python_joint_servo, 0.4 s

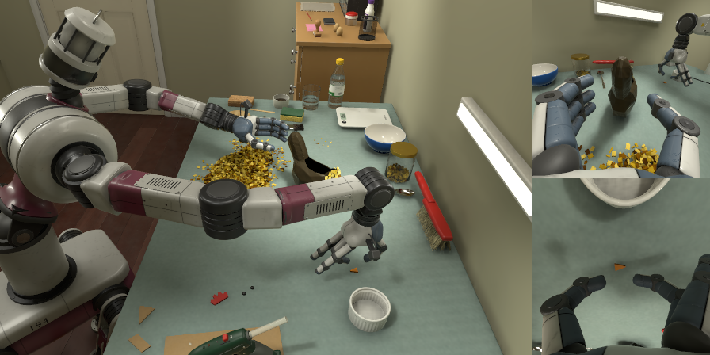R joints 139 68 74 44 97 91 7, 630 -704 39, -1 1 -100, -85 52 2, 35, tips 0 -30 130, 23 103 129, 0 23 130, -23 102 130. L joints 118 3 92 76 37 7 -45, 745 -285 157, 37 -92 -11, -93 -37 -1, 77, tips 0 48 145, 23 -47 147, 0 -47 147, -23 -47 147. Torso joints 19. Camera 20 -1050 791, 53 60 -60, 75 -66 1
right.servo_j([2.430, 1.178, 1.291, 0.760, 1.688, 1.593, 0.123])
right.gripper.move(0.035)
right.move_thumb(0.000, -0.030, 0.130)
right.move_index(0.023, 0.103, 0.129)
right.move_middle(0.000, 0.023, 0.130)
right.move_ring(-0.023, 0.102, 0.130)
left.servo_j([2.065, 0.045, 1.598, 1.332, 0.640, 0.130, -0.787])
left.gripper.move(0.077)
left.move_thumb(0.000, 0.048, 0.145)
left.move_index(0.023, -0.047, 0.147)
left.move_middle(0.000, -0.047, 0.147)
left.move_ring(-0.023, -0.047, 0.147)
torso.move(0.019)

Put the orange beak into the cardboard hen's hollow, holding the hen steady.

right.servo_j([2.370, 1.182, 1.285, 0.769, 1.716, 1.533, 0.136])
right.gripper.move(0.031)
right.move_thumb(0.000, -0.026, 0.129)
right.move_index(0.023, 0.102, 0.129)
right.move_ring(-0.023, 0.102, 0.129)
left.servo_j([2.096, -0.082, 1.560, 1.156, 0.663, 0.085, -0.769])
left.gripper.move(0.078)
left.move_thumb(0.000, 0.049, 0.145)
